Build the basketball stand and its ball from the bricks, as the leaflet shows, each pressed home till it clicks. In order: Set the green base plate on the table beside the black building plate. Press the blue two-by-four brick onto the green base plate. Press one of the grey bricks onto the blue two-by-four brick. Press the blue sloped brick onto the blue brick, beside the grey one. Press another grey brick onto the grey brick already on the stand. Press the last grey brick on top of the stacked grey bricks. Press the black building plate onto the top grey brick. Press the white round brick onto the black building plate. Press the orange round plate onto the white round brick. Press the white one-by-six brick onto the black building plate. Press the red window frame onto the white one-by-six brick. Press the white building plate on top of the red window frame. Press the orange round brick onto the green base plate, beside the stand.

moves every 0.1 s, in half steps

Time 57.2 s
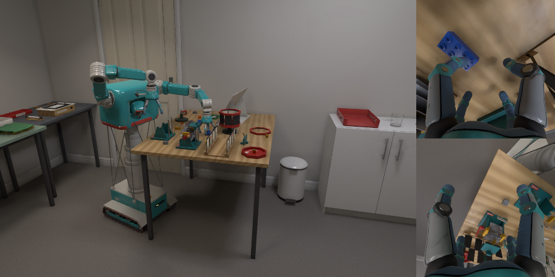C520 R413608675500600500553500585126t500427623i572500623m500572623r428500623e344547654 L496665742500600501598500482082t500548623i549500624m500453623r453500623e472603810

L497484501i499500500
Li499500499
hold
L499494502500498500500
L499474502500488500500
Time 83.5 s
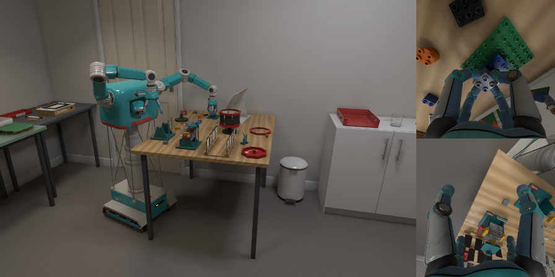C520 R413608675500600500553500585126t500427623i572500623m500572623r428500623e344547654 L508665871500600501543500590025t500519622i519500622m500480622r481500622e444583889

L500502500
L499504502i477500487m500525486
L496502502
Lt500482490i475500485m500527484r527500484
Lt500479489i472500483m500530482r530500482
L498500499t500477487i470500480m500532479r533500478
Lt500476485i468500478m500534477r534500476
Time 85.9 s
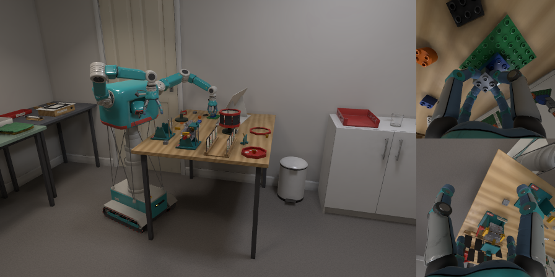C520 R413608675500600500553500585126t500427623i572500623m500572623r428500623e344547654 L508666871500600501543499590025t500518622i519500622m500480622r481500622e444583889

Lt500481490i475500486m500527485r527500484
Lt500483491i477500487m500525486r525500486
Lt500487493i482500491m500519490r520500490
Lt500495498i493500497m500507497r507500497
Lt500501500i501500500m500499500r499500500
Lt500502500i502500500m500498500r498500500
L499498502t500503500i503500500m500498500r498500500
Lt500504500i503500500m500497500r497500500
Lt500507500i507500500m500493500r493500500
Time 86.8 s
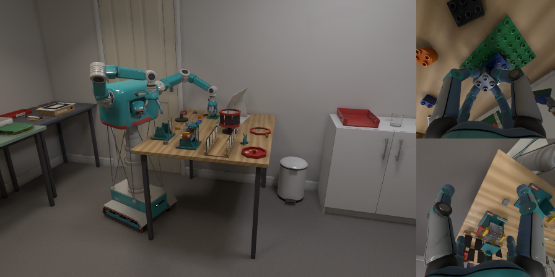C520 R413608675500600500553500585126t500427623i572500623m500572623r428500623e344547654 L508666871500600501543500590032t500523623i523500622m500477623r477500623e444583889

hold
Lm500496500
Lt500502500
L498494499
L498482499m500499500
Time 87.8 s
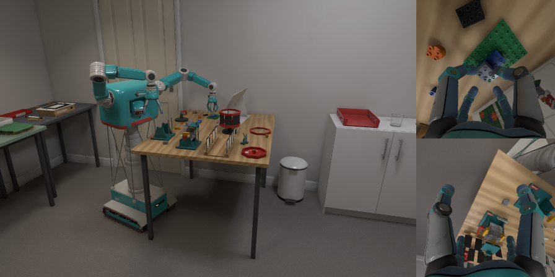C520 R413608675500600500553500585126t500427623i572500623m500572623r428500623e344547654 L508658871500600501543500590045t500529623i529500622m500471623r471500623e443580890

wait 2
Lt500501500i501500501r499500500
Lt500507502i508500502m500494502r491500502
Lt500517504i527500504m500480504r468500503
Lt500534502i549500497m500466502r446500494
Lt500534500i553500489m500463499r447500488
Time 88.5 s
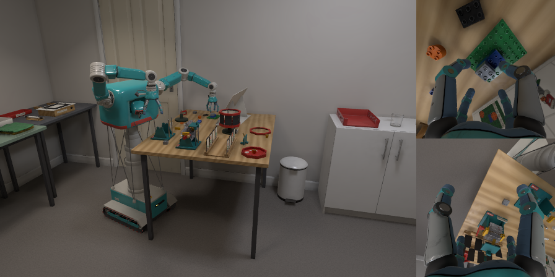C520 R413608675500600500553500585126t500427623i572500623m500572623r428500623e344547654 L508658871500600501543500590077t500545627i551500627m500455627r445500627e443580890

Lt500528497m500473497
Lr484500491
Lt500506498i511500492m500494498r490500492
Li509500493r492500493
L497494501500502500500t500496499m500503499
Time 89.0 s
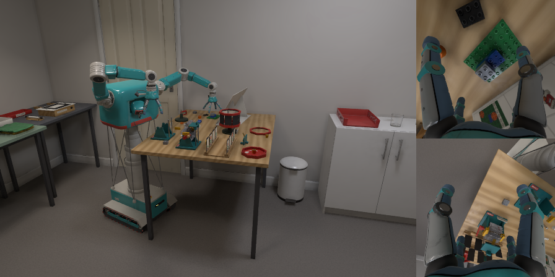C520 R413608675500600500553500585126t500427623i572500623m500572623r428500623e344547654 L508658871500600501543500590126t500572624i592500612m500428624r408500611e443580890

L497476501500512500500t500488500i505500496m500512500r496500497
L498458499500526500500
L495462497500548500500t500490499m500511499
L491476492500568500500t500493499m500510499
L485492486500576500500t500494499m500510499
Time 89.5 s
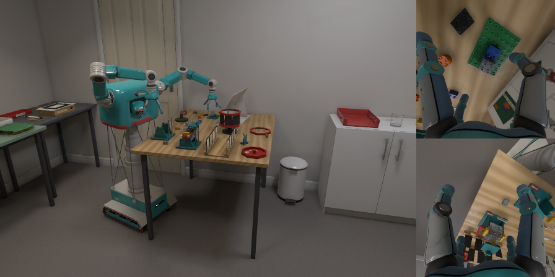C520 R413608675500600500553500585126t500427623i572500623m500572623r428500623e344547654 L507651870500600501571499570102t500558623i597500608m500443623r403500608e441578891

L483500482500578500500t500495500m500512500
L480504480502578501500t500494500m500513500
L478504479502578501500t500493500m500513500
L479504477499578502500t500492500m500512500
L481504478499578502500t500492500m500512500
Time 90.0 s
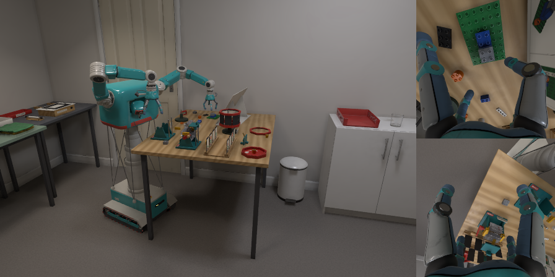C520 R413608675500600500553500585126t500427623i572500623m500572623r428500623e344547654 L502652864500600501600500504076t500549623i597500608m500460623r404500608e439576891

L480504480500578500500t500492500m500505500
L480504480500578500500t500492500m500505500
L479504477500578500500t500489500m500503500
L479504477499578502500t500498500m500505499
L480504480499578502500t500490498i498500502m500518495r502500502
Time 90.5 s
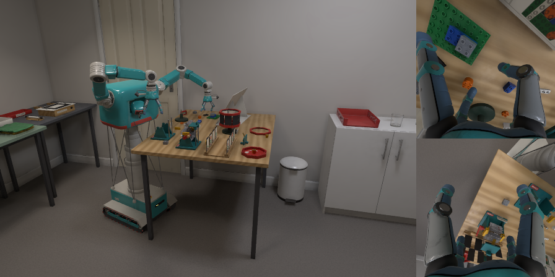C520 R413608675500600500553500585126t500427623i572500623m500572623r428500623e344547654 L497654858500600501576500436055t500536623i597500608m500468623r404500608e438575892

L480504480500578500500t500496500i499500500m500501500r501500500
L478504479500578500500t500489498i499500501m500511497r501500501
L478504479500578500500t500499501i501500499m500492502r499500499
L481504478500578500500i503500497r497500497
L481504478502578501500i502500498m500492502r498500498
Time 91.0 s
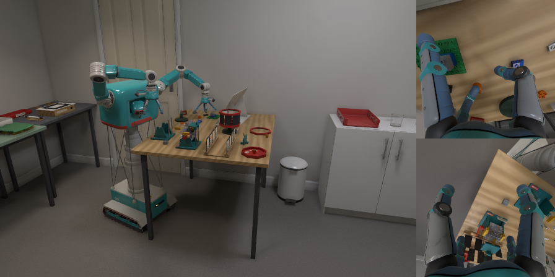C520 R413608675500600500553500585126t500427623i572500623m500572623r428500623e344547654 L491656852501600500513500401044t500530623i595500610m500473622r405500610e437574892

L480504480502578501500i502500498r498500498
L480504480499578502500
L479502477499578502500
L479504477500578500500
L480504480500578500500
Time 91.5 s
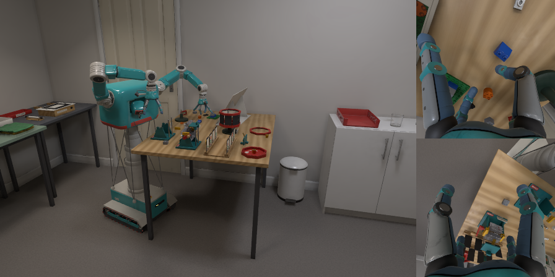C520 R413608675500600500553500585126t500427623i572500623m500572623r428500623e344547654 L486658846500600500443500418049t500531623i595500610m500469623r406500610e438575891

L480504480499578502500
L479504477499578502500
L481506478500578500500
L483508482500578500500
L487512487500578500500
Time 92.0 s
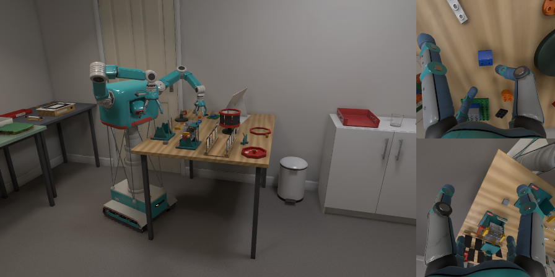C520 R413608675500600500553500585126t500427623i572500623m500572623r428500623e344547654 L481660840500600500402500478049t500531623i595500610m500469623r406500610e439576891

L491518492500578500500
L495522497500576500500
L497520501500566500500
L499516502500550500500
L499508502500528500500
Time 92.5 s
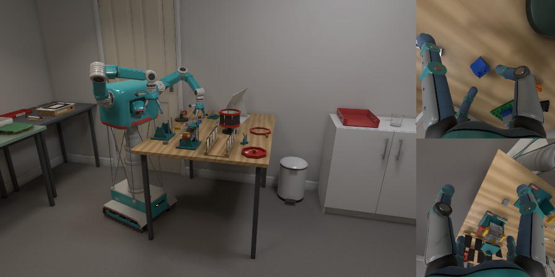C520 R413608675500600500553500585126t500427623i572500623m500572623r428500623e344547654 L480665839500600499409500541049t500531623i595500610m500469623r406500610e441579891

hold
L500498500
hold
L498498499
L495500490500494500500
L492504483500490500500
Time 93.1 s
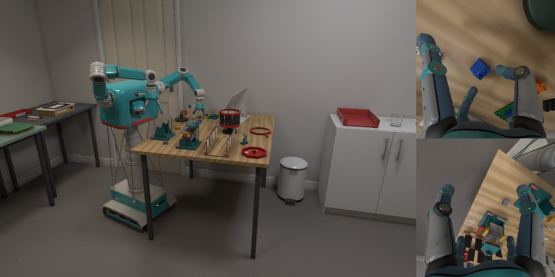C520 R413608675500600500553500585126t500427623i572500623m500572623r428500623e344547654 L479666838500600500410500543049t500531623i595500610m500469623r406500610e442580890

L496514488
L498524496
L497526501
L499520502
L499510502
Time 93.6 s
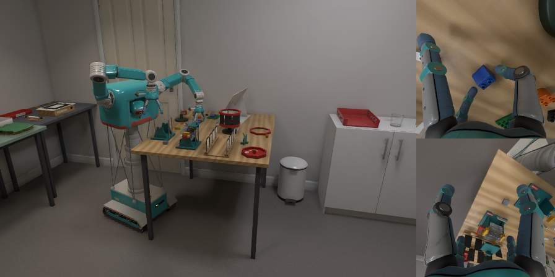C520 R413608675500600500553500585126t500427623i572500623m500572623r428500623e344547654 L479672836500600500409500540049t500531623i595500610m500469623r406500610e444584890

hold
hold
hold
L501498498t500492500i502500498m500508500r498500498
L501498496t500488500m500511500
Lt500488500m500512500
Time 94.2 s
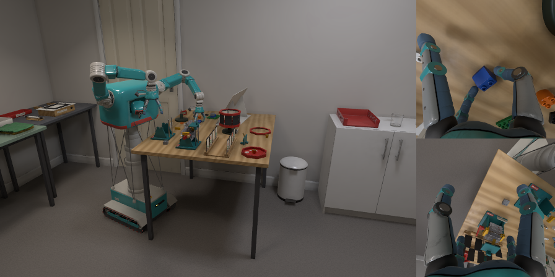C520 R413608675500600500553500585126t500427623i572500623m500572623r428500623e344547654 L479673836500600500408500540039t500525623i594500610m500473623r406500610e444584890

Lt500497499i502500498m500505499r498500498
Lt500489495i500500499m500516493r500500499
Lt500481489i498500502m500528484r502500502
Lt500475485i496500504m500533478r504500503
Li495500504m500532479r505500504
L500492500500498500500t500477486i495500504r505500504
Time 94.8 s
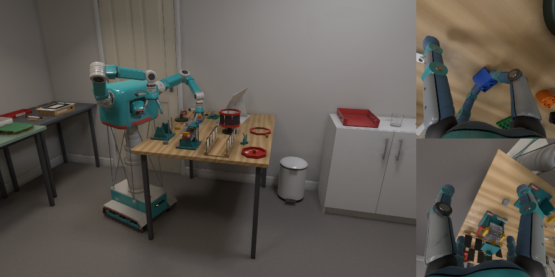C520 R413608675500600500553500585126t500427623i572500623m500572623r428500623e344547654 L479672836500600500409500540025t500519622i590500614m500480622r410500614e445584889

L500470500500488500500i495500503r505500504
L502450504500474500500
L510450518500450500500
L521458533500428500500i495500503
L530466541500420500500i494500503
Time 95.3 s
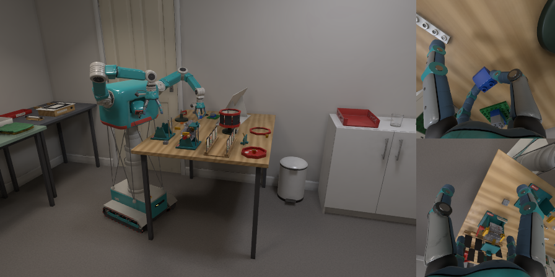C520 R413608675500600500553500585126t500427623i572500623m500572623r428500623e344547654 L482663839500600500400500505025t500519622i584500617m500480622r415500617e441578891

L534468544500418500500
L533470545500418500500
L531470544501418498500i496500502
L533474545501418498500
L533478545500418500500
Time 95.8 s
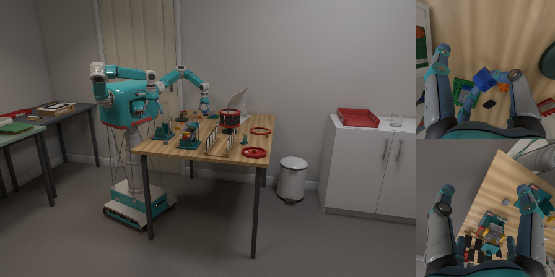C520 R413608675500600500553500585126t500427623i572500623m500572623r428500623e344547654 L491655851500600500425500434025t500519622i577500621m500480622r415500618e437574891

L531484547500418500500
L531488547501418498500
L533492548501418498500
L534498546498418499500
L535504549498418499500
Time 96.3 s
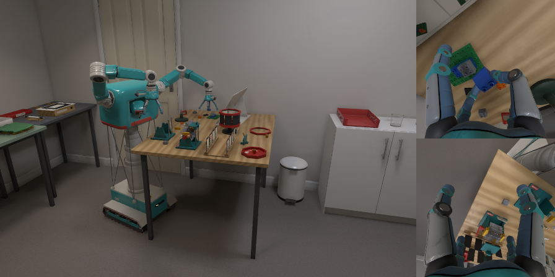C520 R413608675500600500553500585126t500427623i572500623m500572623r428500623e344547654 L500653864500600500494500400025t500519622i576500622m500480622r415500618e438575891

L535508549501416498500
L535510549501416498500
L533510548500418500500
L529518543500418500500
L523524534501420498500
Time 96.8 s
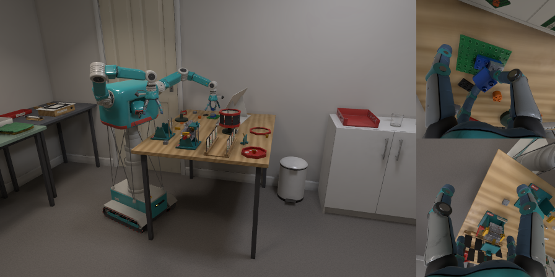C520 R413608675500600500553500585126t500427623i572500623m500572623r428500623e344547654 L510657877500600500567500425025t500519622i576500622m500480622r415500618e442581891

L513530520501432498500
L503530507500448500500
L500518500500472500500
L500504500501490498500
hold
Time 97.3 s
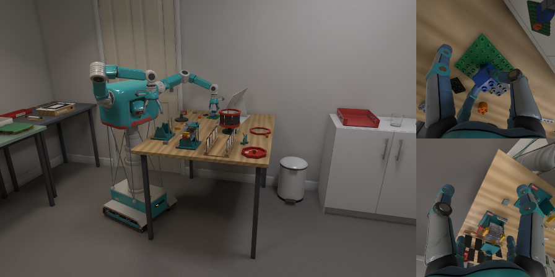C520 R413608675500600500553500585126t500427623i572500623m500572623r428500623e344547654 L512663879500600500590500457025t500519622i576500622m500480622r415500618e444585890

hold
L498500496
L497504493
L496506492
L494506494
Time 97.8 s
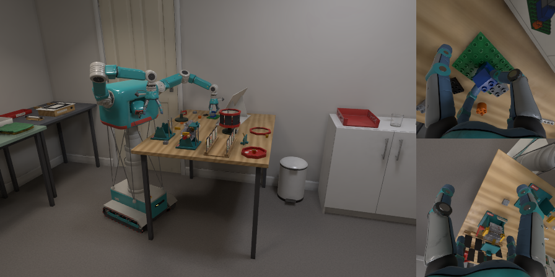C520 R413608675500600500553500585126t500427623i572500623m500572623r428500623e344547654 L511664878501600501590500457025t500519622i576500622m500480622r415500618e444585890

hold
hold
L500498500
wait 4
L499500502
L499502502
L500504500
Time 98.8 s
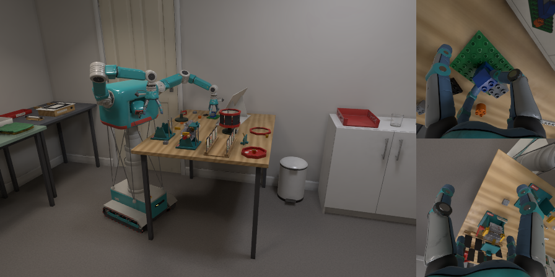C520 R413608675500600500553500585126t500427623i572500623m500572623r428500623e344547654 L511665877501600501590500457025t500519622i576500622m500480622r415500618e444585890

L500504500
L499508502
L497514501
L497520501
L497526501
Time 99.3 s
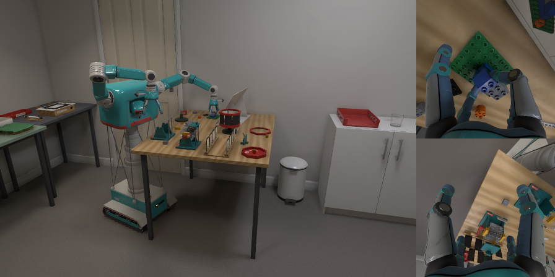C520 R413608675500600500553500585126t500427623i572500623m500572623r428500623e344547654 L511666877501600501590499457025t500518621i576500622m500480621r415500618e445586890

hold
L497522501
L497512501501500503500
L497502501
L497500501
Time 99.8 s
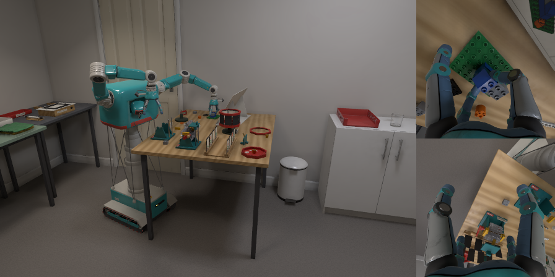C520 R413608675500600500553500585126t500427623i572500623m500572623r428500623e344547654 L511666877501600501590500457025t500518621i576500622m500480621r415500618e445586890

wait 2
L497498501
L497496501
L499494502500498500500
L500492500
L500496500
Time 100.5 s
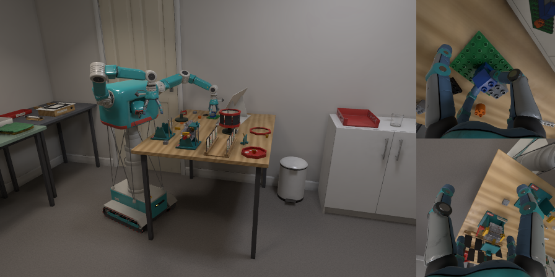C520 R413608675500600500553500585126t500427623i572500623m500572623r428500623e344547654 L511665877500600501591500458025t500518621i576500622m500480622r415500618e444586890

L500500500
L499504502
hold
L499500502
hold
L499500502
L497500501
hold
L497500498
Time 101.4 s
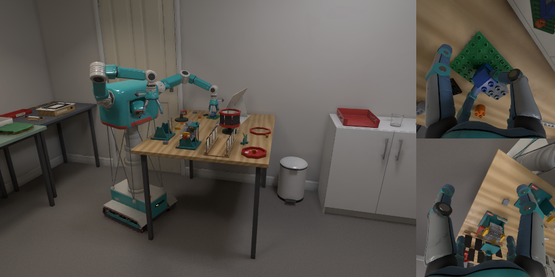C520 R413608675500600500553500585126t500427623i572500623m500572623r428500623e344547654 L511666877501600501591500458025t500518621i576500622m500480622r415500618e444586890

L498500499
L501500498
L503500499
L502500501
hold
L499502502
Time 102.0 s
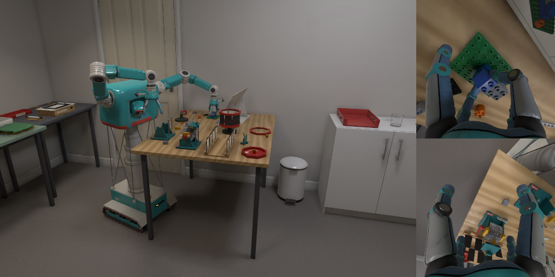C520 R413608675500600500553500585126t500427623i572500623m500572623r428500623e344547654 L511666877500600501591500458025t500518621i576500622m500480622r415500618e445586890

L499508502
L499516502
L499522502e505504496
L499528502
L499528502
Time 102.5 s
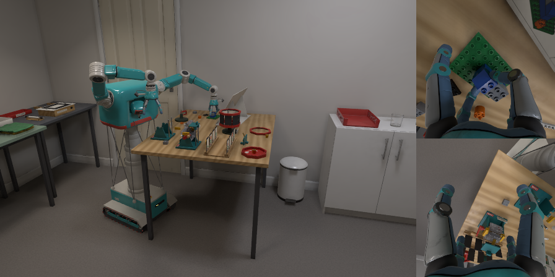C520 R413608675500600500553500585126t500427623i572500623m500572623r428500623e344547654 L512667877502600501591499458025t500518621i576500622m500480621r415500618e445586889

hold
L498512503
L498500503
L499500502
hold
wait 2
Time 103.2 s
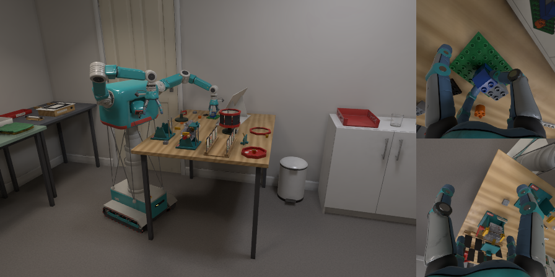C520 R413608675500600500553500585126t500427623i572500623m500572623r428500623e344547654 L511666877501600501591500458025t500518621i576500622m500480621r415500618e445585889

L497510501
L497518501
L497526501
L499532502
L497534501
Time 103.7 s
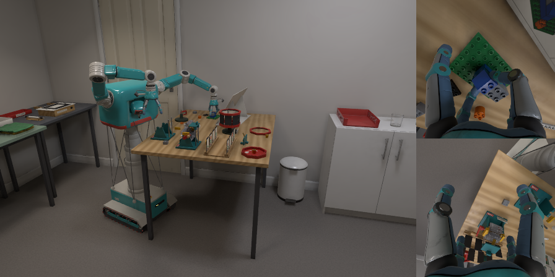C520 R413608675501600500553500585126t500427623i572500623m500572623r428500623e344547654 L512667877502600501591499458025t500517620i576500622m500479621r415500618e445586889

L497530501
L497514501501500503500
L497500501
L497500501
hold
hold
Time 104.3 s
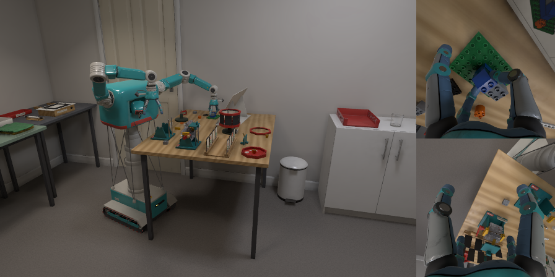C520 R413608675500600500553500585126t500427623i572500623m500572623r428500623e344547654 L511666877501600501591500458025t500518621i576500622m500480621r415500618e445585890

L499502502
hold
L499510502
L499518502
L499528502
L499536502
L497536501
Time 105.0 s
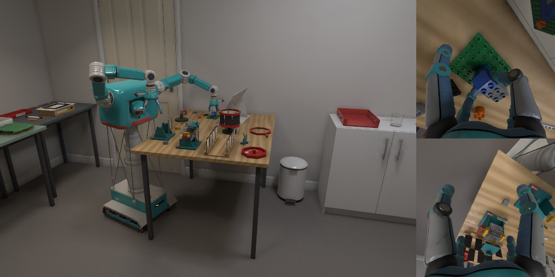C520 R413608675501600500553500585126t500427623i572500623m500572623r428500623e344547654 L512667877502600501591499459025t500517620i576500622m500479621r415500618e445586889

L497532501
L497516501
L497500501
L499498502
hold
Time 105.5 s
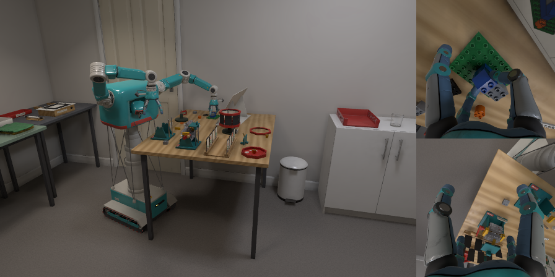C520 R413608675500600500553500585126t500427623i572500623m500572623r428500623e344547654 L511666877501600501591500458025t500518621i576500622m500480621r415500618e445586890

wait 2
L499498502
L499496502
L497494501
L497492501
L498496499
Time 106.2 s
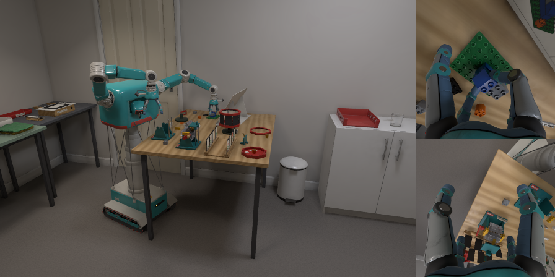C520 R413608675500600500553500585126t500427623i572500623m500572623r428500623e344547654 L511665877501600501591500458025t500518621i576500622m500480622r415500618e445585890

L500500500
L500502500
L499502502
L498502503
L499500504
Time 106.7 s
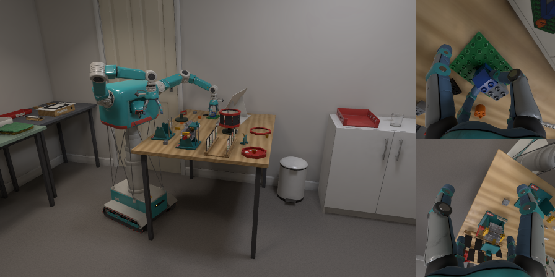C520 R413608675500600500553500585126t500427623i572500623m500572623r428500623e344547654 L511666877501600501591500458025t500518621i576500622m500480622r415500618e445585890

L499500504
L496500502
L496500499
L495500497
hold
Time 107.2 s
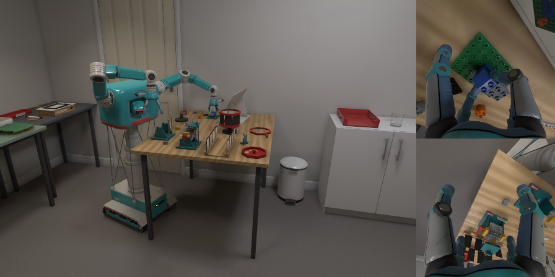C520 R413608675500600500553500585126t500427623i572500623m500572623r428500623e344547654 L511666877501600501591500458025t500518621i576500622m500480622r415500618e444585890

L498500496
L501500496
L503500495
L506500499
L504500501
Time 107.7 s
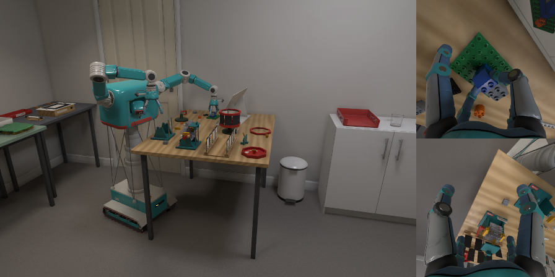C520 R413608675500600500553500585126t500427623i572500623m500572623r428500623e344547654 L511666877501600501591500459025t500518621i576500622m500480622r415500618e445585890

L503500502
L502500504
L498500503
L494502501
L494508501
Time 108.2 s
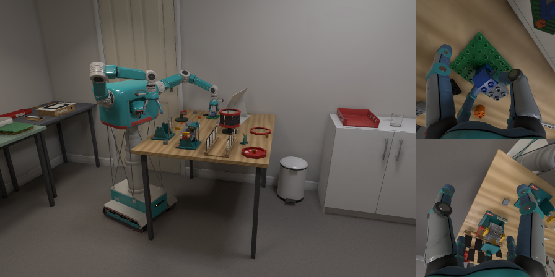C520 R413608675500600500553500585126t500427623i572500623m500572623r428500623e344547654 L511666877501600501591500458025t500518621i576500622m500480621r415500618e445585890

L497518501
L497526501
L497532501
L497532501
L497528501
L497514501
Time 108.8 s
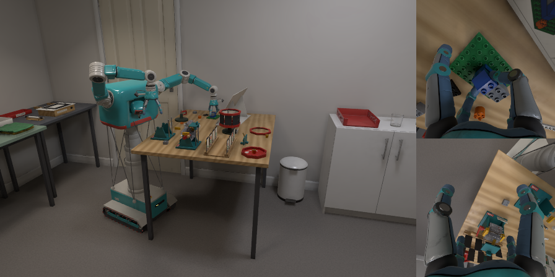C520 R413608675500600500553500585126t500427623i572500623m500572623r428500623e344547654 L511667877502600501591499459025t500518621i576500622m500480621r415500618e445586890

L497502501
L497500501
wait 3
L497500501
L497496501
L498496499
